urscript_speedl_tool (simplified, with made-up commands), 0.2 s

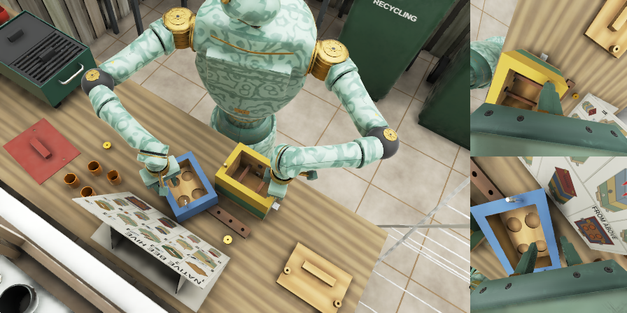R -154 1069 447, 6 100 -5, -87 3 -50, 46. L 187 1005 411, -1 100 -1, -27 -1 -96, 0. Base. Camera 1175, 6 88 47, 100 -7 0

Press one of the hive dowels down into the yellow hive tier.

right: speedl(in_tool([0.000, 0.000, 0.000, 0.00, 0.00, 0.00]), a=5)
right: rq_move(148)
left: speedl(in_tool([-0.002, -0.003, -0.059, -0.03, 0.00, 0.00]), a=5)
left: rq_move(254)
set_base([0.000, 0.000, 0.00])
